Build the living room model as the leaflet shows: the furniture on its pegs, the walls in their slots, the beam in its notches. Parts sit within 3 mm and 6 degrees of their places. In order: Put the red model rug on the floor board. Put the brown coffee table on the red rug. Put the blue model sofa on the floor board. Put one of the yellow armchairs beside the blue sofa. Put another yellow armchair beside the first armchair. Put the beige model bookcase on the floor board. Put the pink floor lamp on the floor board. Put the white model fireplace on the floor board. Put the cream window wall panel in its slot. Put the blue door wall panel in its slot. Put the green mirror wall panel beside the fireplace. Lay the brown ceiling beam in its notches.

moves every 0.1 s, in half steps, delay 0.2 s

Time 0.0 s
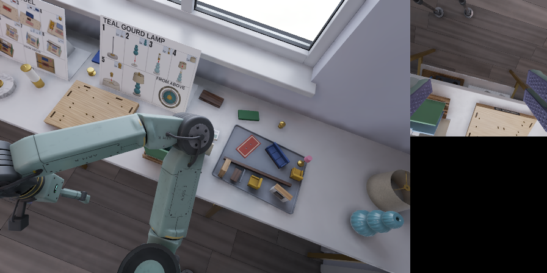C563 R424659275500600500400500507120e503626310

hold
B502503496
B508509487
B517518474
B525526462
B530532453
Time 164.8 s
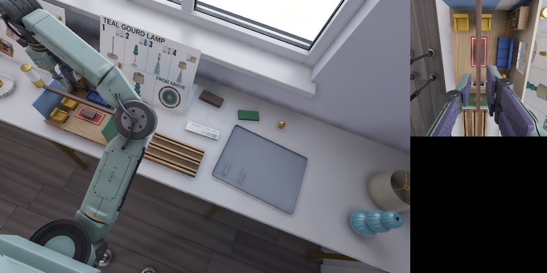C563 R402661370501600500533500594021e470630319

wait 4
R502500502
hold
hold
hold
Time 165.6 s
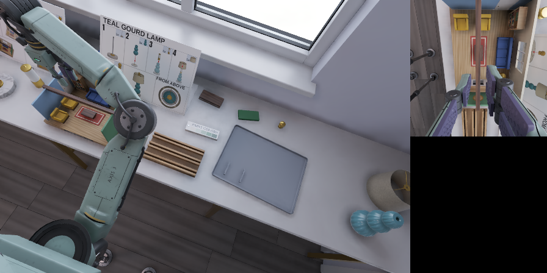C563 R403661371501600500533500594021e470630319

hold
hold
hold
hold
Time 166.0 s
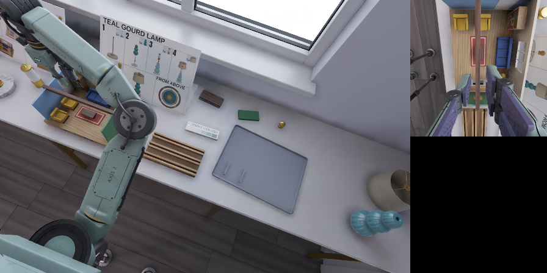C563 R403661371501600500533500594021e470630319

hold
hold
hold
hold
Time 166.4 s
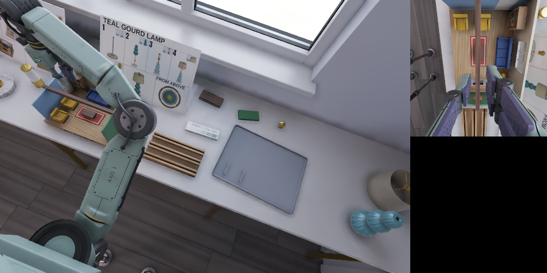C563 R403661371501600500533500594021e470630319

done
